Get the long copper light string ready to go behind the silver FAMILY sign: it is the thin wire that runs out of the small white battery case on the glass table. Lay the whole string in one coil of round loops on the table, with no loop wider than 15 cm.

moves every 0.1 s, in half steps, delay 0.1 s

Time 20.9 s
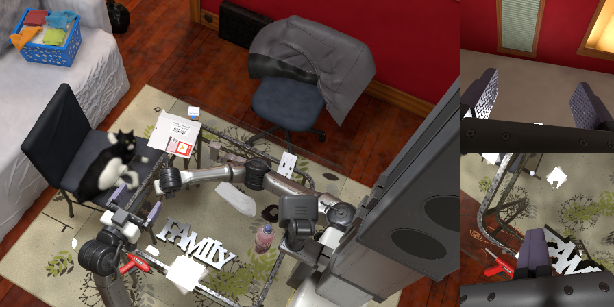C559 R455883434479595522591511539000e544853442 L457754369546500589411500546094e460820287

R488442488513466510500
R490442489511466509500e503482511
R490442489511468509500
R490442489511468509500
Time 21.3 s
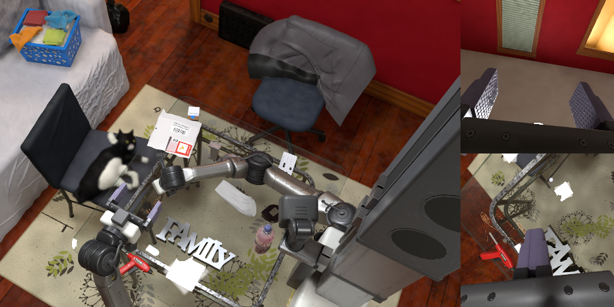C559 R453871432467592523578513561000e544848444 L457754369546500589411500546094e460820287

R488440488511466509500
R489440487511466509500
R489440487513466510500
R491442488513466510500
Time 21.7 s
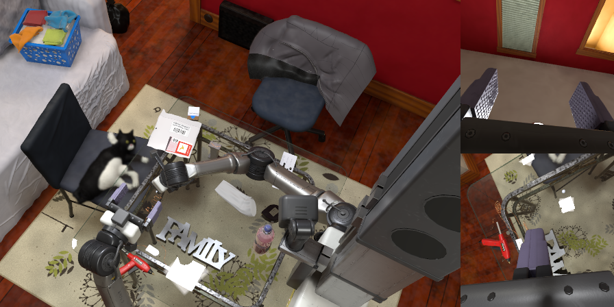C559 R451858429455587521560511579000e544843447 L457754369546500589411500546094e460820287

R491440488513466510500
R489440487511466509500
R489440487511466509500
R489442487511466509500
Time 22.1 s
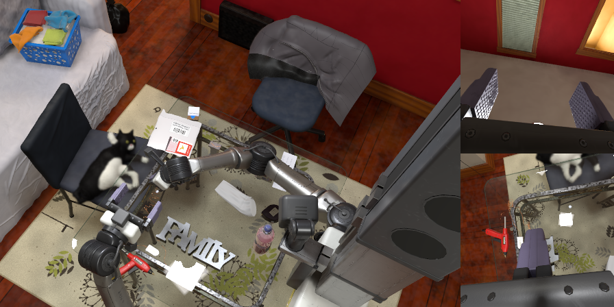C559 R449846426445582516537507592000e544837448 L457754369546500589411500546094e460820287

R491446488511470509500
R493452489509474508500
R495464492506480506500
R496478495505488503500
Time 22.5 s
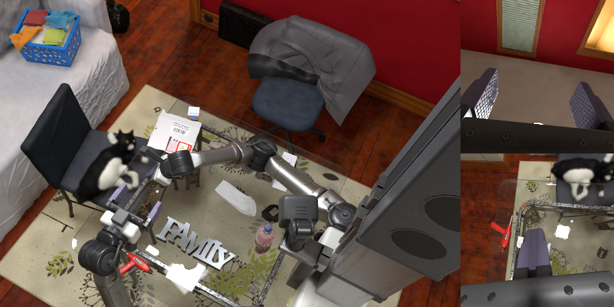C559 R447835424437577510517501599000e544832449 L457754369546500589411500546094e460820287

R498492499502494501500
R499498497
R500502500500500500500
hold
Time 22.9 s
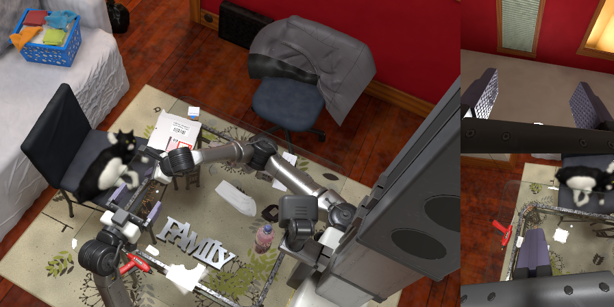C559 R446833423436577508513500599000e544832449 L457754369546500589411500546094e460820287

R500500500
hold
hold
hold
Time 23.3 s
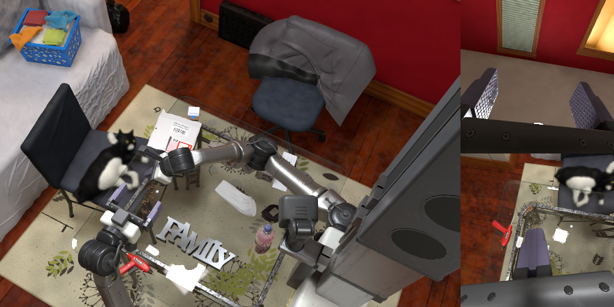C559 R446833423436577508513500599000e544832449 L457754369546500589411500546094e460820287

R500496500 L500496500
R500490500e500490500 L500488500e500488500
R500482500e500482500 L500482500e500482500
R500474500e500476500 L500476500e498476499
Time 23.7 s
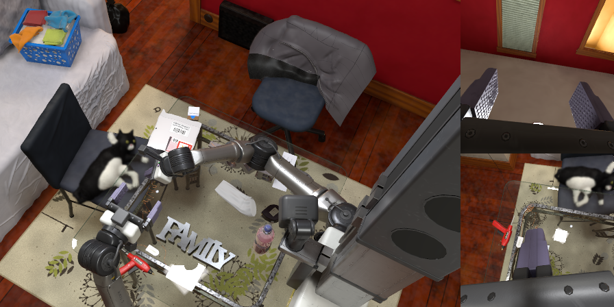C559 R447831423436577508513500599000e544829449 L457752369546500589411500546094e460818287

R500470500e500470500 L500470500e500470500
R500462500e500464500 L500462500e500462500
R500456500e498460499 L500456500e501458503
R500452500e498458499 L500454500e501454503
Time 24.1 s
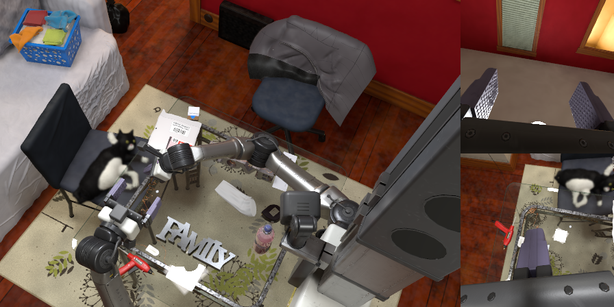C559 R447824424436577508513500599000e544822449 L457745369546500589411500546094e460810287

R500460500e500462500 L500460500e500460500
R500464500e500462500 L500464500e500462500
R500464500e500462500 L500462500e500462500
R500462500e500462500 L500460500e500462500
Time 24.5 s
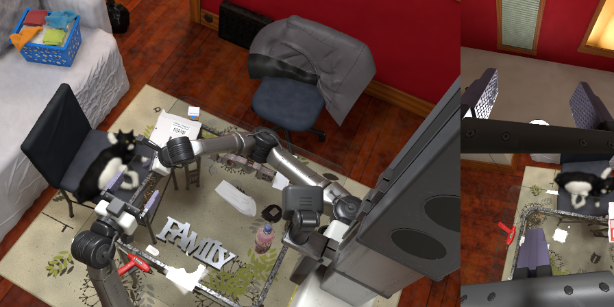C559 R447815423436577508513500599000e544814449 L457736369546500589411500546094e460802287

R500460500e500460500 L500460500e500460500
R500458500e500460500 L500460500e500460500
R500460500e500460500 L500462500e500462500
R500462500e500462500 L500462500e500462500
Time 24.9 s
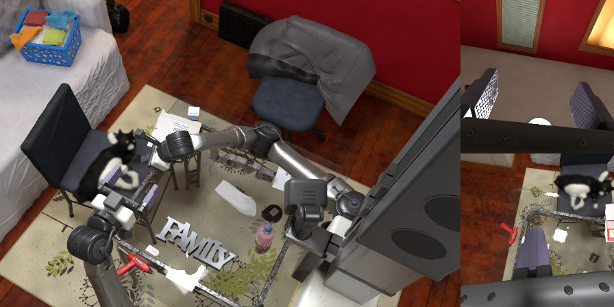C559 R447807424436577508513500599000e544806449 L457728369546500589411500546094e460793287

R500464500e500462500 L500462500e500462500
R500462500e500462500 L500462500e500462500
R500462500e500462500 L500462500e500462500
R500460500e500462500 L500462500e500462500
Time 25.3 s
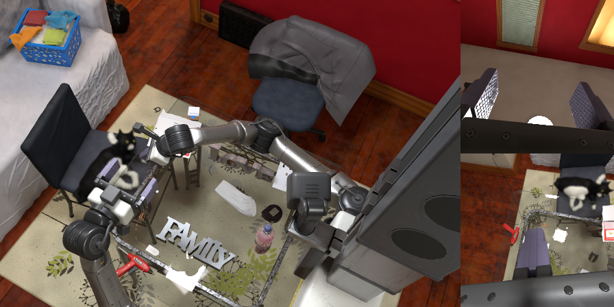C559 R447799424436577508513500599000e544798449 L457720369546500589411500546094e460785288

R500464500e500464500 L500464500e500464500
R500468500e500466500 L500468500e500466500
R500466500e500464500 L500464500e500464500
R500460500e500462500 L500460500e500460500
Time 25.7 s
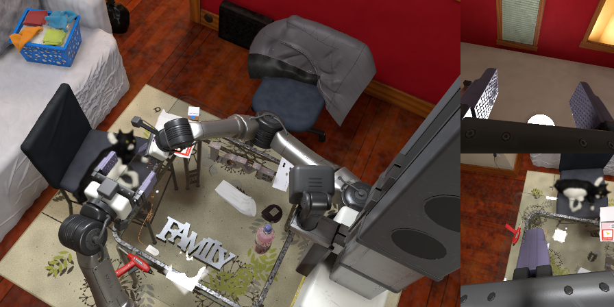C559 R447792424436577508513500599000e544790449 L457713369546500589411500546094e460778287

R500462500e500462500 L500462500e500462500
R500462500e500462500 L500464500e500464500
R500464500e500464500 L500464500e500464500
R500466500e500466500 L500466500e500466500
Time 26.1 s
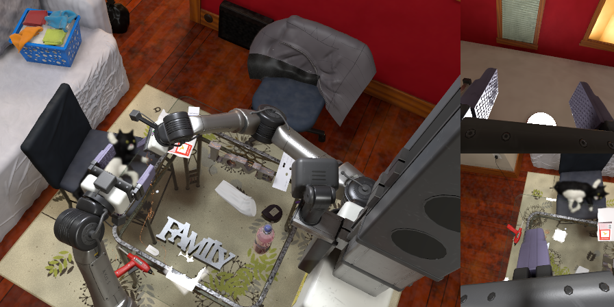C559 R447783424436577508513500599000e544782449 L457704369546500589411500546094e460770287

R500464500e500464500 L500464500e500464500
R500464500e500464500 L500464500e500464500
R500466500e500466500 L500466500e500466500
R500466500e500466500 L500464500e500464500
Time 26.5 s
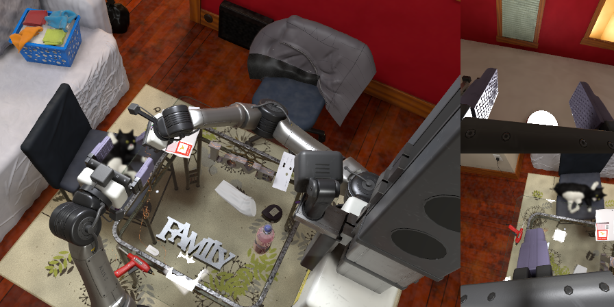C559 R447776424436577508513500599000e544775449 L457697369546500589411500546094e460763288

R500464500e500464500 L500464500e500464500
R500462500e500464500 L500464500e500464500
R500466500e500466500 L500468500e500466500
R500468500e500468500 L500468500e500468500
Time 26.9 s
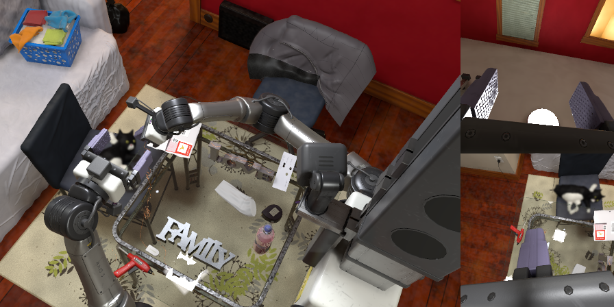C559 R447769424436577508513500599000e544767449 L457690369546500589411500546094e460755287

R500470500e500468500 L500468500e500468500
R500466500e500466500 L500466500e500466500
R500468500e500466500 L500468500e500468500
R500464500e500464500 L500464500e500464500
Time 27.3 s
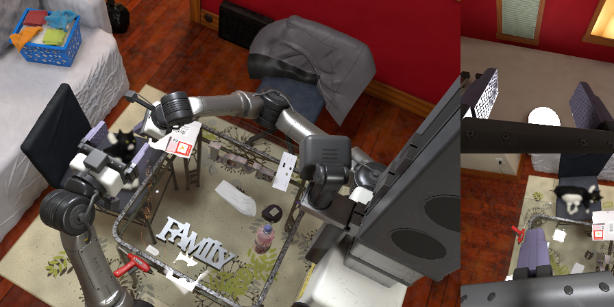C559 R447762424436577508513500599000e544761449 L457683369546500589411500546094e460748287

R500464500e500464500 L500462500e500462500
R500464500e500464500 L500464500e500464500
R500464500e500464500 L500466500e500466500
R500462500e500462500 L500464500e500464500
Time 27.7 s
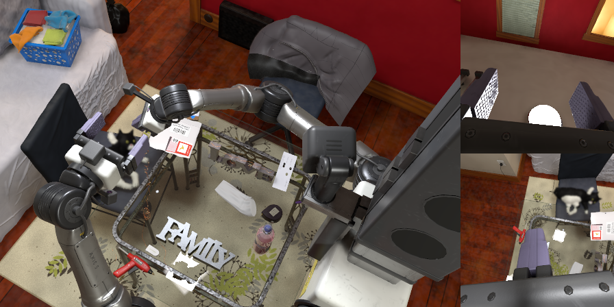C559 R447754424436577508513500599000e544753449 L457675369546500589411500546094e460741287

R500462500e500464500 L500462500e500462500
R500466500e500466500 L500464500e500464500
R500468500e500468500 L500468500e500468500
R500468500e500468500 L500468500e500468500
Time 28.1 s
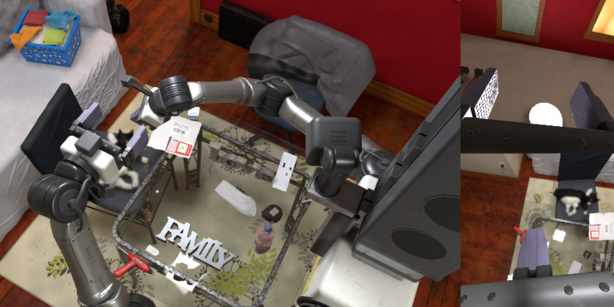C559 R447747424436577508513500599000e544746449 L457668369546500589411500546094e460733287

R500468500e500468500 L500470500e500470500
R500468500e500468500 L500468500e500468500
R500468500e500468500 L500468500e500468500
R500470500e500468500 L500468500e500468500
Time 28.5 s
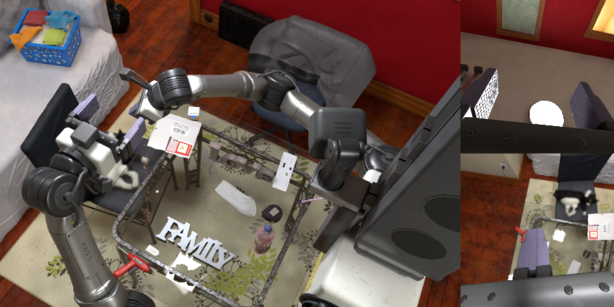C559 R447740424436577508513500599000e544739449 L457661369546500589411500546094e460727287

R500474500e500470500 L500474500e499472497
R500480500e502476501 L500480500e498480496
R500488500e502484501 L500488500e499486497
hold
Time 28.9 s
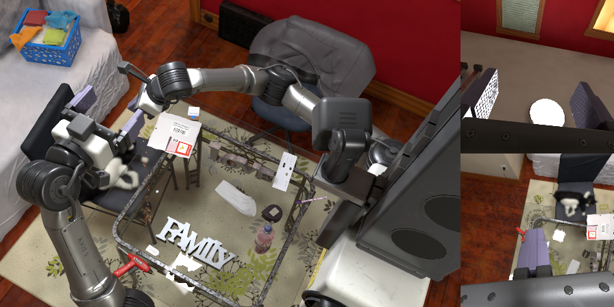C559 R447735424436577508513500599000e544734449 L457656369546500589411500546094e460722287

hold
L500498500
hold
hold
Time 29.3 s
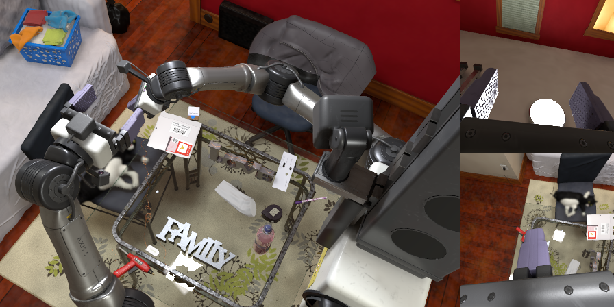C559 R446735424436577508513500599000e544734449 L457656369546500589411500546094e460722287

hold
hold
R501490494499496502500 L500500500500500500460
R504478489497492505500
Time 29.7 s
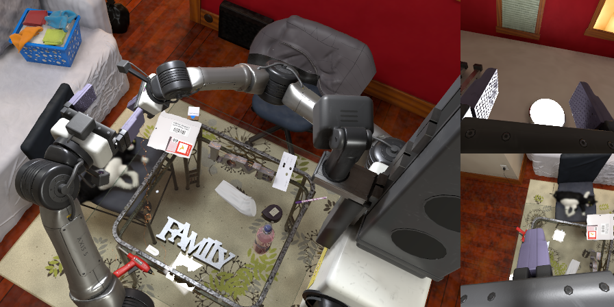C559 R447734423436576507512500599000e544734449 L457656369546500589411500546094e460722287

R507458481496486511500 L502498501499500497500
R509442473494478515500
R511428462493472519500 L502498501498500496500
R513420459492470521500 L503498499496500495500
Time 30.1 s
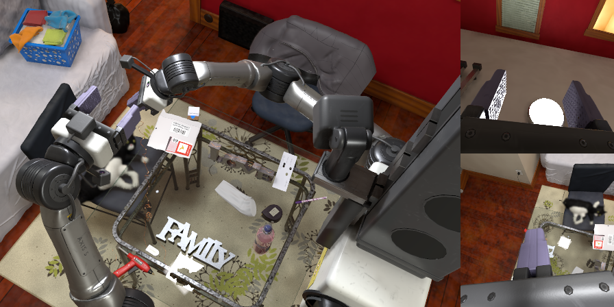C559 R448723418428570495497505600000e546732451 L457656369546500589411502546066e460722287

R515416455492468521500 L503496499497500494500
R514416457491468520500 L503496499497500494500
R514418457490468522500 L504496500495500492500
R515420458490470522500 L504496500494500490500
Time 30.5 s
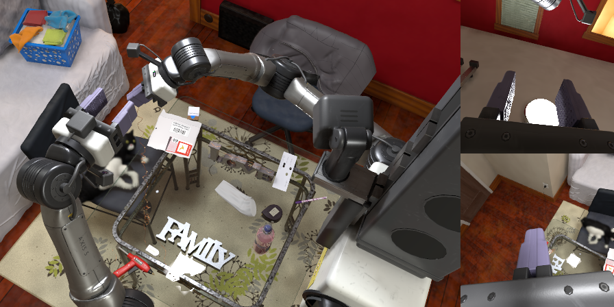C559 R452706408422557473473509596000e545729451 L458655369546500589412508546054e460721286

R515420458492470521500 L504496500494500490500
R516416456492468521500 L504496500494500490500
R516416456491468523500 L506494501494500490500
R518416457490468522500 L506494501494500490500
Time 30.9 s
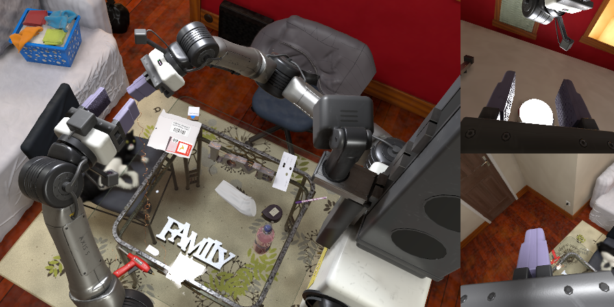C559 R455688399423543453451509587000e543726449 L459654369546500589413517546054e460720286

R517418459491468520500 L506494501494500490500
R517418459492468521500 L504496500494500490500
R517420459492470521500 L504496500494500490500
R519418460490470522500 L504496500494500490500
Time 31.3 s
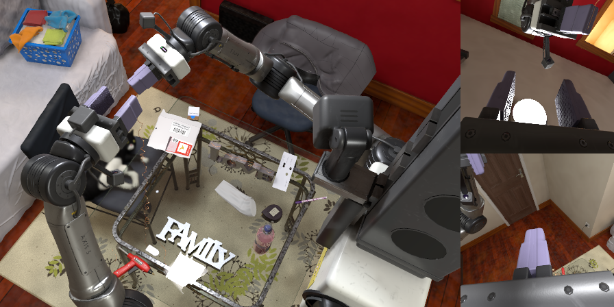C559 R459671391431528433432505573000e538721444 L460653370546500589414525545054e460719286

R518418462489472519500 L504496500496500491500
R517420468490474517500 L504496500497500494500
R514420473490480513500 L504498500497500494500
R511420477489482510500 L503498499497500494500
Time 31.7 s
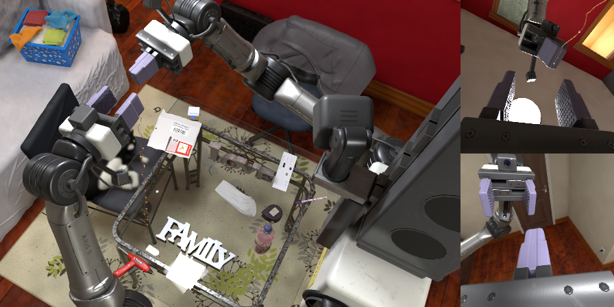C559 R463654384442515420419501559000e533715437 L461652370546500589416531544054e460719285

R510418478488484509500 L502498501
R510420483488486509500e482458464 L502498501499500497500
R509426484489488507500 L502498501498500499500
R506438485490490506500 L500500500498500499500
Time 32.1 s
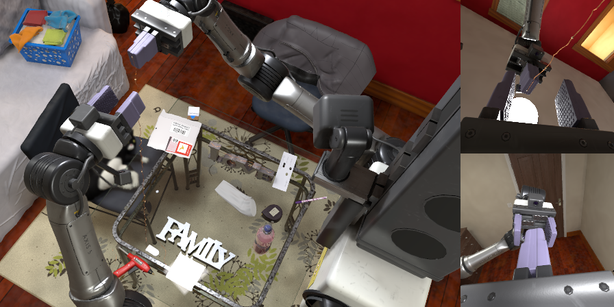C559 R465638380450505413413500550000e530705430 L461652370546500589417534544054e460718285

R505454491492492505500 L501500505
R503470495495496504500 L506500513
R502486497 L515500525
L522500538
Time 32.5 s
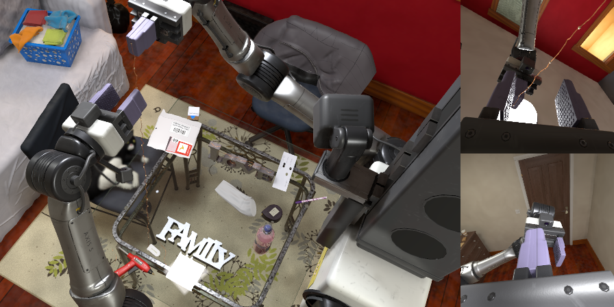C559 R466631378454500411411500546000e529700427 L462652373546500589417534543054e460718287

L525500547
L527500553
L526500550
L524498542
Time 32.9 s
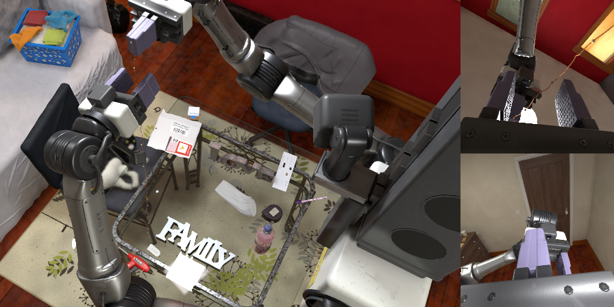C559 R466631379454500411411500546000e529701427 L468652383546500589417534544054e461716294

L515500530
L510500518
L505500508
hold
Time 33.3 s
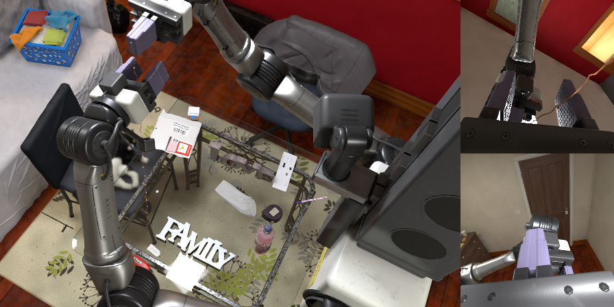C559 R466631379454500411411500546000e529701427 L470652387546500589417534543054e462715296

hold
hold
hold
hold
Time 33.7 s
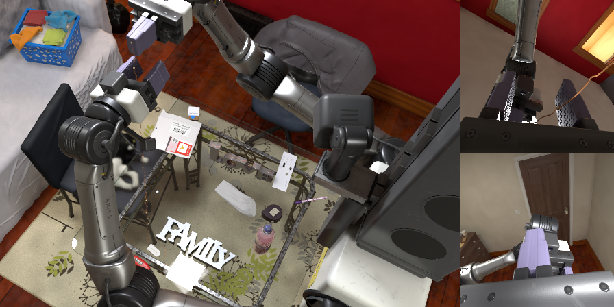C559 R466631379454500411411500546000e529701427 L470652388546500589417534543054e462715296

hold
hold
hold
L500500500497500494500
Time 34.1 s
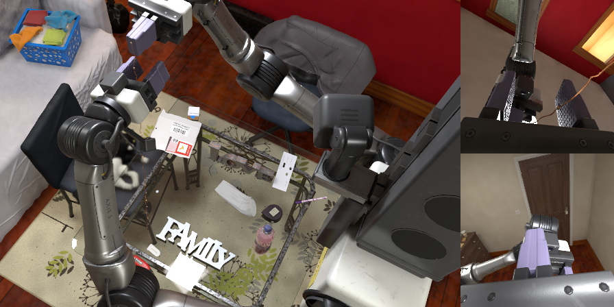C559 R466631379454500411411500546000e529701427 L470652387546500589417534543054e462715296

R500502500500498500500 L500500500493500484500
L500500500484500472500
L500500500476500458500
R496500502 L497500501469500442500
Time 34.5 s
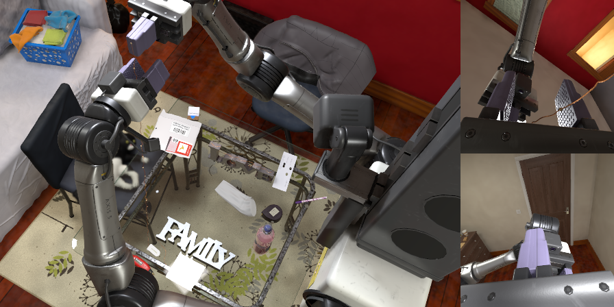C559 R466631379454500411411500546000e529701427 L470652388546500589425554539054e462714295

R491500504 L492500502463500429500
R481502509 L487502506458500422500
R470506515 L486504508458500422500
R464514521 L483506509458500422500
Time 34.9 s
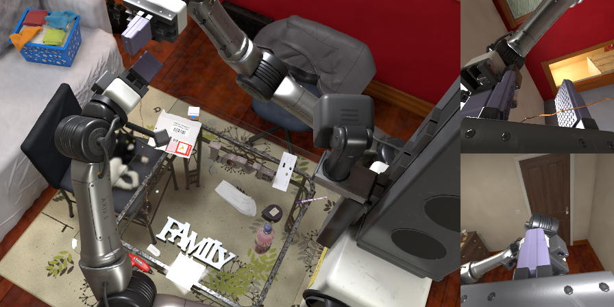C559 R462632381454500411411500546000e529699425 L468653389546500589466593518054e462711293

R462520522 L482510508458500422500
R456530523 L481514509458498422500
R448538525 L480520511458498422500
R449548528 L478524513458500422500e500502496
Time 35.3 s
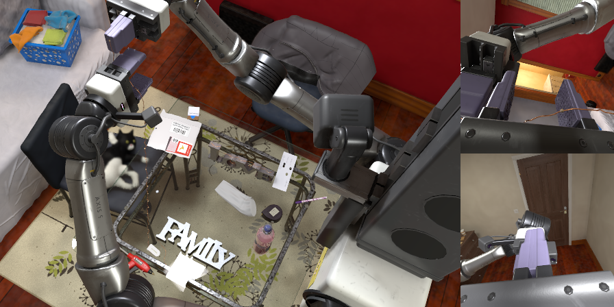C559 R452638385454500411411500546000e527699423 L464655391546500589523597488054e462709291

R453556525 L480528511458500422500e499504497
R459564522 L481530509458500422500
R467568517 L482532508458500422500
R474572513 L487534506459500420500
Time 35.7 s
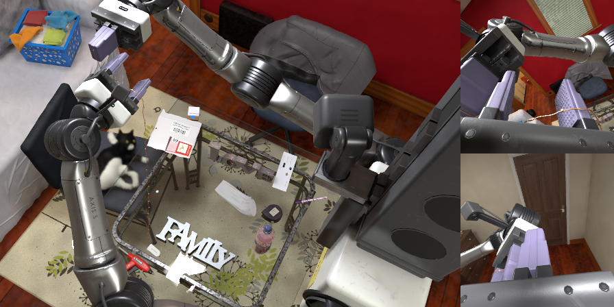C559 R444650390454500411411500546000e525705422 L460662393546500589570561463054e462709289

R483572509 L491534507460500423500
R490562506 L494530503464500435500
R496548502 L495524501472500449500
R500532500 L497516501481500466500
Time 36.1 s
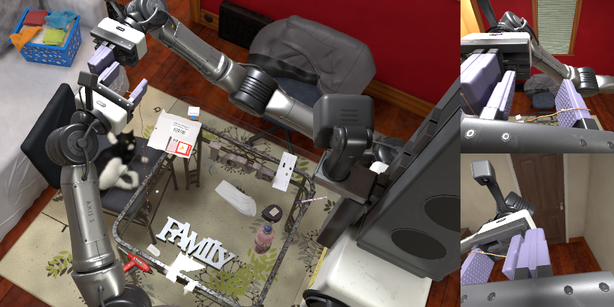C559 R441663391454500411411500546000e525716424 L458668393546500589588511454054e461709286

R500520500500500500510 L499510502489500480500
R499508502 L499502502494500490500
R499502502 L500500500
R496500502
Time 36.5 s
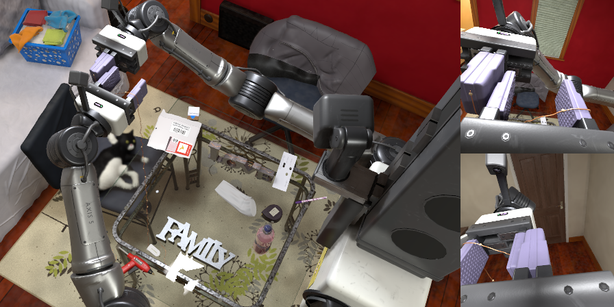C559 R441666391454500411411500546009e525718425 L458669394546500589589500454054e461709286

R496500502
R496500502
R496500502
R501500510
